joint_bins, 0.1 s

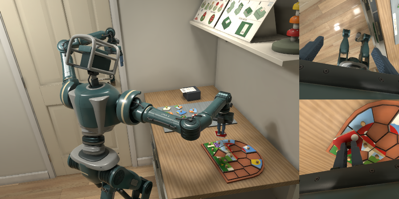R joints 117 99 -111 90 -94 97 -11, 315 -602 93, -1 0 -100, 4 -100 0, 10. L joints 153 31 -120 90 -39 99 -131, 386 158 388, 0 0 -100, 0 -100 0, 110. Torso joints 356. Base. Camera -760 -851 834, 75 49 -44, 52 -85 -7

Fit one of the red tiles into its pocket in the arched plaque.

126 130 131 117 125 126 103 1 128 128 128 128 128 128 128 255 128 128 128 128
